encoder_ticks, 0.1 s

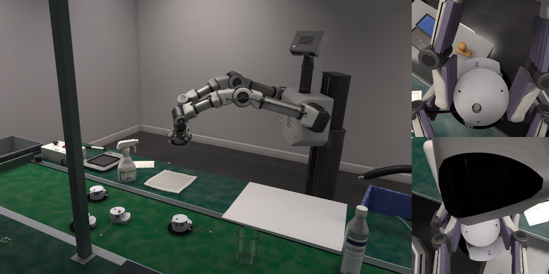R joints 114 -14 51 63 -59 -101, 730 61 151, 11 74 -66, 99 -14 1, 52. L joints 111 -6 46 42 -67 -102, 731 55 112, 0 -59 -81, -100 0 0, 88. Torso joints 518. Camera 715 1667 672, -7 -95 -31, -100 7 3
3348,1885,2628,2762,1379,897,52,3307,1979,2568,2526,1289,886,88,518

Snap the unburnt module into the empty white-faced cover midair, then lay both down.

3342,1886,2625,2761,1381,896,42,3307,1979,2568,2526,1289,886,79,518
